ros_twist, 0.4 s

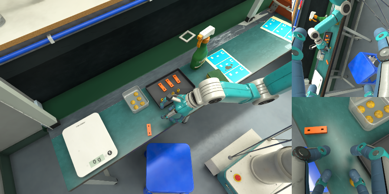R 446 -483 45, 55 -32 -78, -83 -33 -45, 47, tips 0 -30 123, 30 0 123, 0 30 123, -30 0 123. L 402 61 295, -38 -80 -47, -82 53 -24, 126, tips 0 73 123, 73 0 123, 0 -73 123, -73 0 123. Camera 631 -282 683, -21 -43 -88, -85 53 -6

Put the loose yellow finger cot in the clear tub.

right_twist: {linear: {x: -0.056, y: -0.018, z: -0.014}, angular: {x: -0.01, y: 0.01, z: -0.47}}
right_gripper: {position: 0.048}
right_thumb: {thumb_x: 0.000, thumb_y: 0.000, thumb_z: 0.000}
right_index: {index_x: 0.000, index_y: 0.000, index_z: 0.000}
right_middle: {middle_x: 0.000, middle_y: 0.000, middle_z: 0.000}
right_ring: {ring_x: 0.000, ring_y: 0.000, ring_z: 0.000}
left_twist: {linear: {x: 0.000, y: 0.000, z: 0.000}, angular: {x: 0.00, y: 0.00, z: 0.00}}
left_gripper: {position: 0.126}
left_thumb: {thumb_x: 0.000, thumb_y: 0.000, thumb_z: 0.000}
left_index: {index_x: 0.000, index_y: 0.000, index_z: 0.000}
left_middle: {middle_x: 0.000, middle_y: 0.000, middle_z: 0.000}
left_ring: {ring_x: 0.000, ring_y: 0.000, ring_z: 0.000}
